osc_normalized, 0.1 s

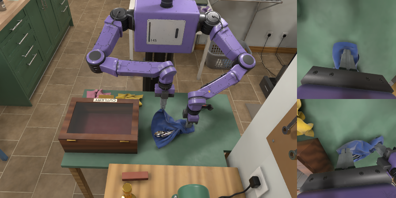R 437 -7 110, 17 0 -98, 0 100 0, 2. L 496 137 23, 1 0 -100, 100 -1 1, 0. Base. Camera 1150 -117 931, -68 3 -73, 0 100 4

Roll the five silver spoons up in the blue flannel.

[0.000, 0.000, 0.000, 0.000, 0.000, 0.000, 1.00, 0.000, 0.000, 0.000, 0.000, 0.000, 0.000, 1.00, 0.000, 0.000, 0.000]
